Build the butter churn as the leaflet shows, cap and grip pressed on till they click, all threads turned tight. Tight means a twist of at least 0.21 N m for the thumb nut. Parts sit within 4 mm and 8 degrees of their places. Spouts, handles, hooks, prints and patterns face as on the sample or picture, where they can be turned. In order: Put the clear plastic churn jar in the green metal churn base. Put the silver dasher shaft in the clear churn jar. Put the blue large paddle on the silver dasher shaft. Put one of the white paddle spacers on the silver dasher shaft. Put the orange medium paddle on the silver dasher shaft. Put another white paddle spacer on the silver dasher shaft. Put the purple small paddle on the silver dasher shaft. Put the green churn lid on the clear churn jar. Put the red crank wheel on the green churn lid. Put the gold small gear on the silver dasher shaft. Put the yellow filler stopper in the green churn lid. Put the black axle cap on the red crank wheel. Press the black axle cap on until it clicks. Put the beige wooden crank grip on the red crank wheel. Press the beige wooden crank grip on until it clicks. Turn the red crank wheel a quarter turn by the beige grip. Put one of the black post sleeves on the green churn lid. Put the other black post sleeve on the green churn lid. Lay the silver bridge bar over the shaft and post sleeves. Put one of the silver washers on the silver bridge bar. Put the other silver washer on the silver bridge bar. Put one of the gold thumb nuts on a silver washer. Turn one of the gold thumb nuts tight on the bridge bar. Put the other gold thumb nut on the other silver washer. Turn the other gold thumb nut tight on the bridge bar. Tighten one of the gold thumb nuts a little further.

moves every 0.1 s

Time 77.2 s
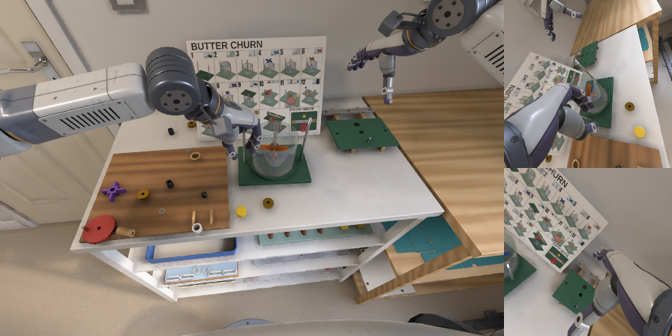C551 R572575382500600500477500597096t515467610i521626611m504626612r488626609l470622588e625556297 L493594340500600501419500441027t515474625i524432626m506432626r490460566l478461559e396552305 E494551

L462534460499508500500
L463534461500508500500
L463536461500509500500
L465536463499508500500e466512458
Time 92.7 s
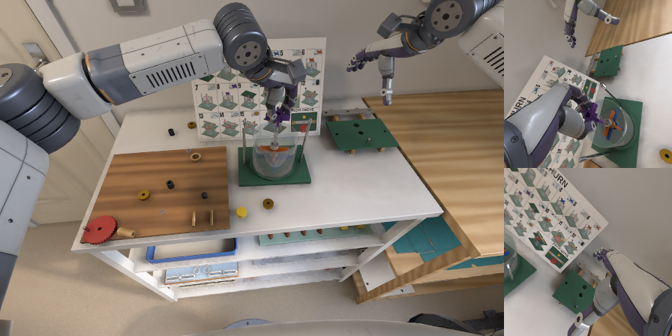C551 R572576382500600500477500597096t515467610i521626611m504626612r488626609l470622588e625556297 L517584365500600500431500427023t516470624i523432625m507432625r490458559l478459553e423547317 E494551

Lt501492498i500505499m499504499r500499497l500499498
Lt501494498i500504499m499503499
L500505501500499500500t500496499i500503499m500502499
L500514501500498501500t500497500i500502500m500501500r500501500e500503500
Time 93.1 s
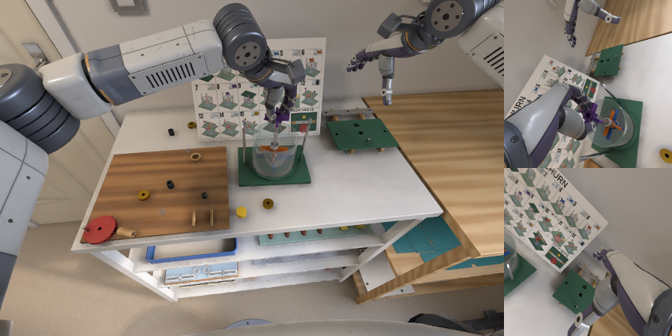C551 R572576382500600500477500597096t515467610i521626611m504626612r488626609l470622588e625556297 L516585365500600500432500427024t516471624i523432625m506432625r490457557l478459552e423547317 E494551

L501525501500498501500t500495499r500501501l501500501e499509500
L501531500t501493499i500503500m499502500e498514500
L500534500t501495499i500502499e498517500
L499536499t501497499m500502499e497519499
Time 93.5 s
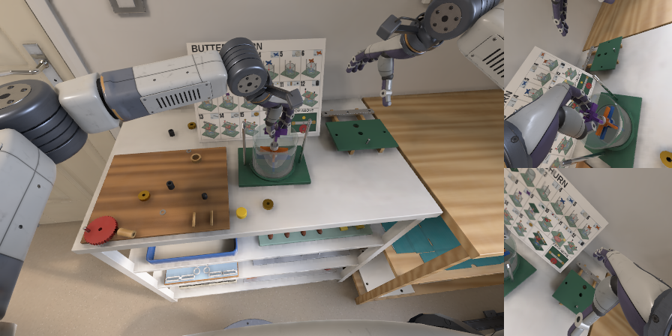C551 R572577382500600500477500597096t515467610i521626611m504626612r488626609l470622588e625556297 L517596365500600500433500426024t516471624i523431626m506431625r490458558l479459552e423552317 E494551

L499531499t500498499m500501499r500500501l500501501e497515499
L499521499i500502500r500500502l500501502
L500512500t500495499
L500505500t501491498i500504500m499503499
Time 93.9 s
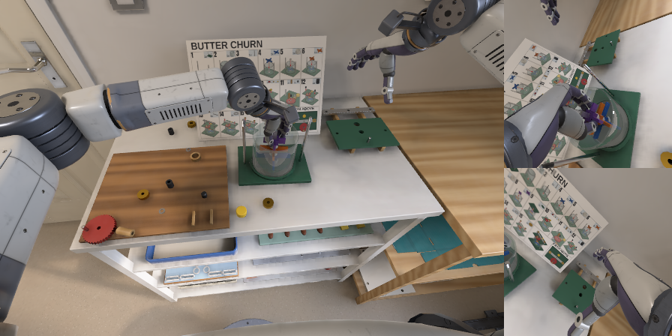C551 R572575382500600500477500597096t515467610i521626611m504626612r488626609l470622588e625555297 L516604365499600500433500426025t516471624i523431625m506431625r490458560l479460554e422555317 E494551

Lt501489497i500505499m499505499r500500498l500499499
Lt501490498l500499498
Lt501493498m500504499
Lt500495499i500503499m500503499
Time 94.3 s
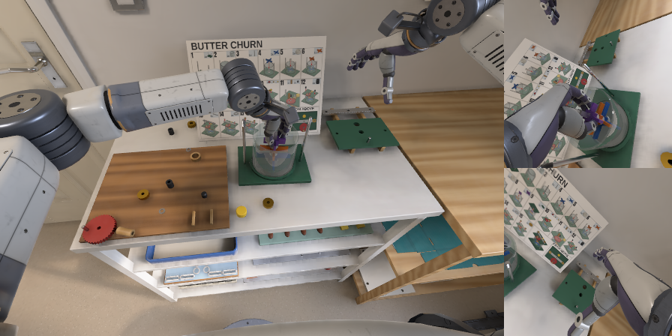C551 R572575382500600500477500597096t515467610i521626611m504626612r488626609l470622588e625556297 L516604365500600500433500426024t516470624i523432625m506432625r490458558l478459552e422555317 E494551

Lt500498500i500501500m500501500
L500500500t500501500i500499500m500499500r500500501l500500501
Lt500503500i500496500m500496500
Lt500505500i500494500m500494500
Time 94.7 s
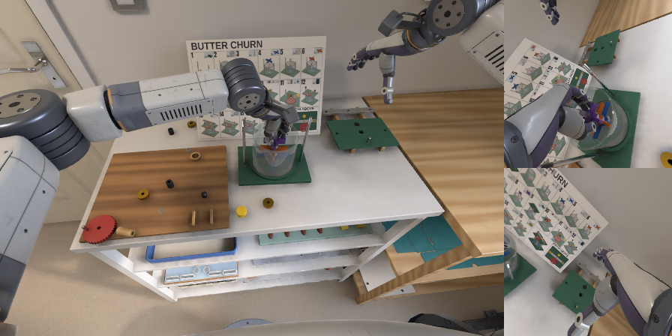C551 R572575382500600500477500597096t515467610i521626611m504626612r488626609l470622588e625555297 L516604365499600500433500426029t516473624i523429625m506429625r490458559l478459553e422555317 E494551

Lt500508500i500494500m500493500r500500502l501502503
Li500497500m500496500r500500503l501501504
Li501500500m500500501r499500504l500500503
Li500501500m500502500l500500503
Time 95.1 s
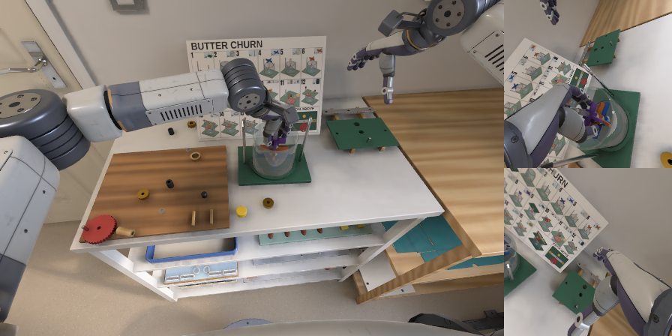C551 R572575382500600500477500597096t515467610i521626611m504626612r488626609l470622588e625555297 L516604365499600500433500426040t516480624i524425625m506425626r490458562l478460557e422555317 E494551

Li500501500r500500502
Lt499501500r500500502
Ll500500501
Lr500501501
Lr500501501l500501501
L500496500
L500488500r500501501l501501501
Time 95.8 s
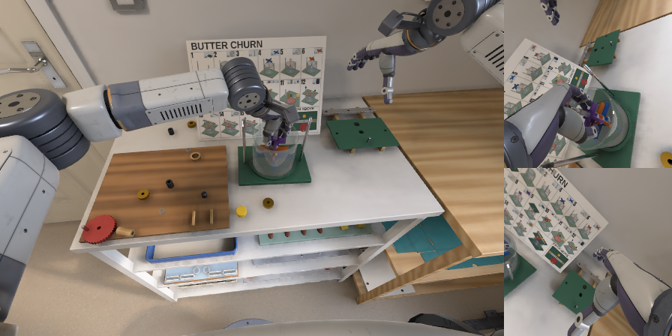C551 R572575382500600500477500597096t515467610i521626611m504626612r488626609l470622588e625555297 L516603365499600500433500426040t515480624i524426625m506426625r490459565l478461559e423555317 E494551

L500476500l501500500
L500465500
L500457500
L500454500
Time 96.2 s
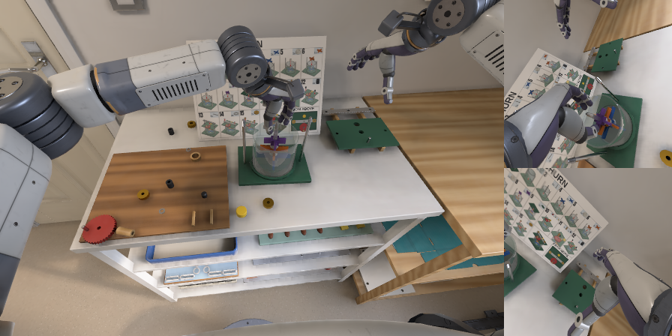C551 R572575382500600500477500597096t515467610i521626611m504626612r488626609l470622588e625555297 L516589365499600500433500426040t515481624i524426625m506426625r490460566l479461560e423549317 E494551

L500459500e502476499
L500469500
L500480500
hold
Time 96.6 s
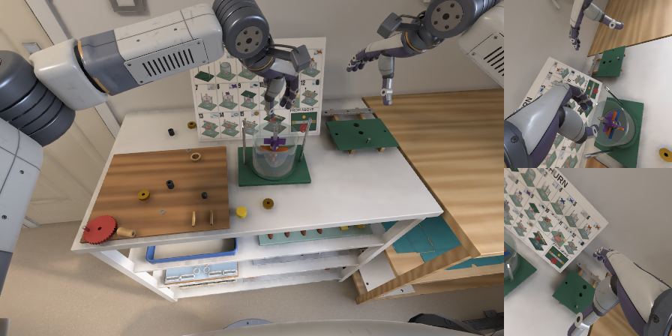C551 R572576382500600500477500597096t515467610i521626611m504626612r488626609l470622588e625556297 L516579365499600500433500426040t515481624i524426625m506426625r490460566l479461560e423543317 E494551

hold
hold
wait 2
B500495506
L500500500 B500486516
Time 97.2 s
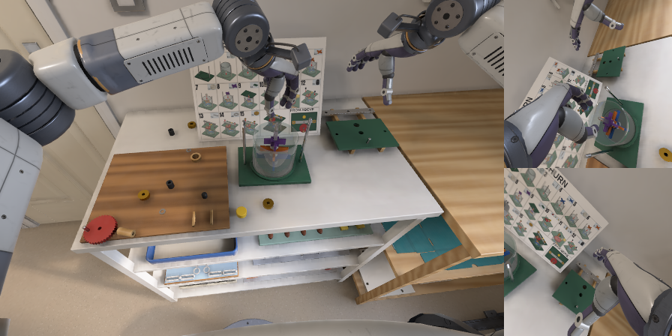C551 R572576382500600500477500597096t515467610i521626611m504626612r488626609l470622588e625556297 L516579365500600500433500426040t515481624i524426625m506426625r490460566l479461560e424543317 E494551

B500474529
B499463540
B498454551
B496446558
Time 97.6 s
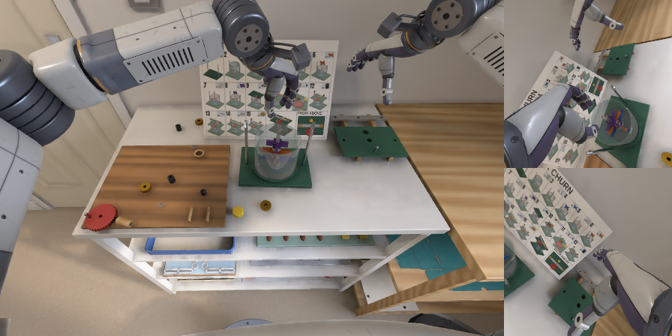C551 R572576382500600500477500597096t515467610i521626611m504626612r488626609l470622588e625556297 L516579365500600500433500426040t515481624i524426625m506426625r490460566l479461560e424543316 E494551

B493439566
B490434572
B486433574
B482434574
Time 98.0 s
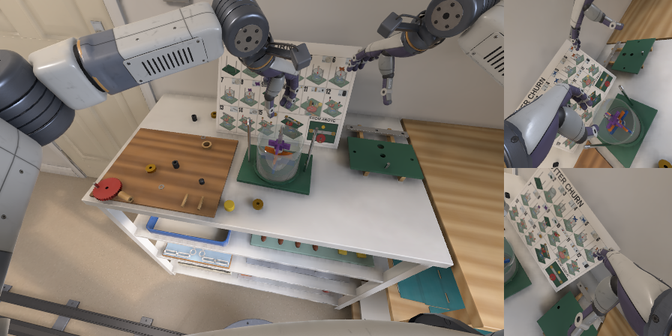C551 R572576382500600500477500597096t515467610i521626611m504626612r488626609l470622588e625556297 L516579365500600500433500426040t515481624i524426625m506426625r490460566l479461560e423543316 E494551

B479436573
B477440570
B475444566
B475452559
